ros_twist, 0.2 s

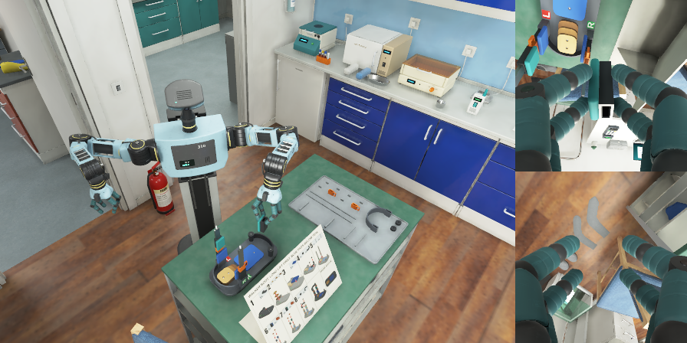R 253 -401 234, 0 0 -100, 26 97 0, 37, tips 19 -27 132, 19 27 131, -19 27 131, -19 -27 131. L 580 202 350, 22 -23 -95, 72 70 0, 16, tips 19 17 131, 19 -16 131, -19 -17 131, -19 17 131. Base. Camera 1357 -38 1314, -72 20 -67, 27 96 -1

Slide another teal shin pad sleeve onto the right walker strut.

right_twist: {linear: {x: 0.000, y: 0.000, z: 0.000}, angular: {x: 0.00, y: 0.00, z: 0.00}}
right_gripper: {position: 0.037}
right_thumb: {thumb_x: 0.000, thumb_y: 0.000, thumb_z: 0.000}
right_index: {index_x: 0.000, index_y: 0.000, index_z: 0.000}
right_middle: {middle_x: 0.000, middle_y: 0.000, middle_z: 0.000}
right_ring: {ring_x: 0.000, ring_y: 0.000, ring_z: 0.000}
left_twist: {linear: {x: 0.085, y: -0.202, z: 0.068}, angular: {x: 0.00, y: 0.02, z: -0.47}}
left_gripper: {position: 0.016}
left_thumb: {thumb_x: 0.000, thumb_y: 0.000, thumb_z: 0.000}
left_index: {index_x: 0.000, index_y: 0.000, index_z: 0.000}
left_middle: {middle_x: 0.000, middle_y: 0.000, middle_z: 0.000}
left_ring: {ring_x: 0.000, ring_y: 0.000, ring_z: 0.000}
cmd_vel: {linear: {x: 0.000, y: 0.000}, angular: {z: 0.00}}
